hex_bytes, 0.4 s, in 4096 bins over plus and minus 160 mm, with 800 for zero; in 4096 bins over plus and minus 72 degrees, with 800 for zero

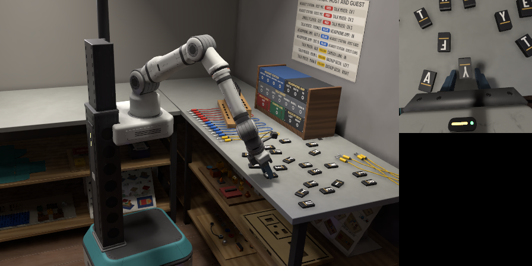R 301 777 1507, 45 88 15, 34 -1 -94, 44. Base. Camera 796, 1 38 93, 100 -3 0

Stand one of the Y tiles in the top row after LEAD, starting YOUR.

7F07FF82B800800800CD4800800800
